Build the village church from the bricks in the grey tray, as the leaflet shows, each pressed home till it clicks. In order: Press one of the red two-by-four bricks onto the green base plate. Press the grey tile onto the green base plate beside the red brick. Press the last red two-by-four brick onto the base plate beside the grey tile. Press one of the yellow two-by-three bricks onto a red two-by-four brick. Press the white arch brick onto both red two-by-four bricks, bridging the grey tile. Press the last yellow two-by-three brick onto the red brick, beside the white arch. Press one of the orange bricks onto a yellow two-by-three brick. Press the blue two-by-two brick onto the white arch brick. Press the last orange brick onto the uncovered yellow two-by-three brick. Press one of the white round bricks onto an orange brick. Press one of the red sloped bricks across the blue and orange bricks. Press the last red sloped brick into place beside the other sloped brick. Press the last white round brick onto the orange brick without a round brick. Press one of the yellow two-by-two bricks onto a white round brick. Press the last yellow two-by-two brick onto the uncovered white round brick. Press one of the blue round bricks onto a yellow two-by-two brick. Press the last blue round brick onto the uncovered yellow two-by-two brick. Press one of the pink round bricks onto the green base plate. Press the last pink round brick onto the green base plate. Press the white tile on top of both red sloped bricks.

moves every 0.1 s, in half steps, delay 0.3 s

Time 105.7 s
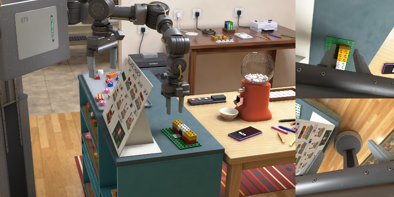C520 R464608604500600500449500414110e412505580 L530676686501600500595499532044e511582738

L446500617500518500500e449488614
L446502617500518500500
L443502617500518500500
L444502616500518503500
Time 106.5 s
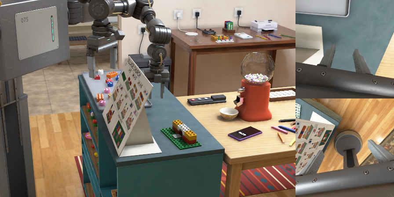C520 R464608604500600500449500414110e412505580 L511676729500600500600500509044e490580779

L446500617501518501500
L444502616501518499500
L446502614500518500500
L446502617500518500500e384494552
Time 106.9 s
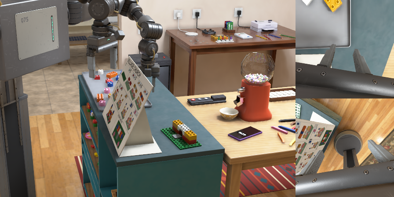C520 R464608604500600500449500414110e412505580 L501677751500600500600500497044e471579796

L446500617501518501500e384496543
L444502616500518500500
L444502616500520500500
L444504619500520500500
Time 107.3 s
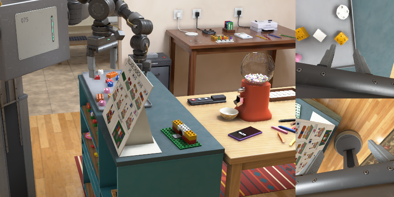C520 R464608604500600500449500414110e412506580 L491677773500600500599500485044e450578807

L447500616501518499500e416484513
L447500616501518499500e423488509
L446500614501518499500e433486505
L444502616500518500500e443484504
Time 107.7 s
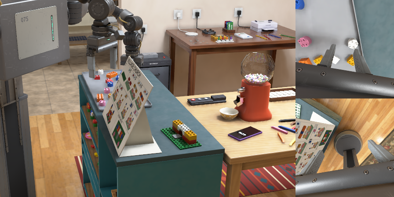C520 R464608604500600500449500414110e412505580 L481678795500600499596500473044e432575811

L444502616500518500500e455486501
L447500616500518500500e467490500
L447502616503518500500
L447500616503518500500
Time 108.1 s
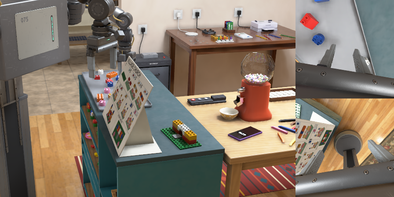C520 R464608604500600500449500414110e412505580 L471678817500600499593499462044e421572812

L447504613501518499500
L450506607500518500500
L458510592500516500500
L464512578501512501500
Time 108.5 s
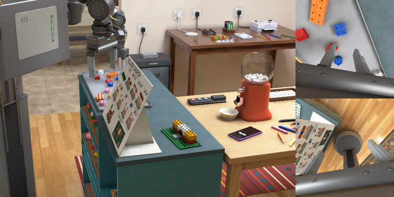C520 R464608604500600500449500414110e412505580 L461678838500600500588500452044e419571812

L473514559501508499500
L480516543501506499500
L486518526
L492518515501504501500
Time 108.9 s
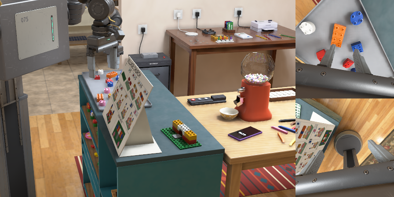C520 R464608604500600500449500414110e412505580 L454681854500600499583500444044e424574812

L498512507
L500506503
hold
hold
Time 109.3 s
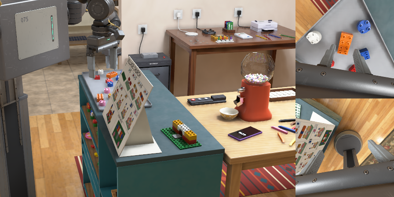C520 R464608604500600500449500414110e412505580 L452684858500600500582500442044e426578811

hold
hold
hold
L499500499
